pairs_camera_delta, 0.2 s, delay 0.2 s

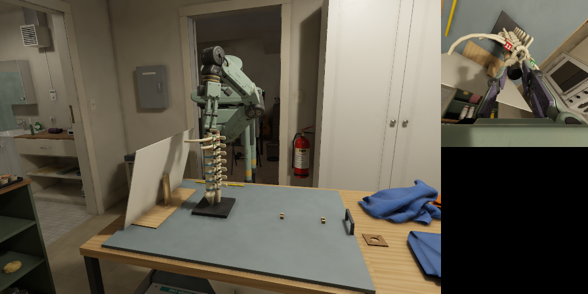R -46 -86 942, -7 100 5, 35 7 -93, 29. Base. Camera 1355, -4 -97 -24

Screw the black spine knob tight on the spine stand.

position x=+0 y=+0 z=+1 rotation rx=-3.8 ry=+52.1 rz=+2.9 grip=-4
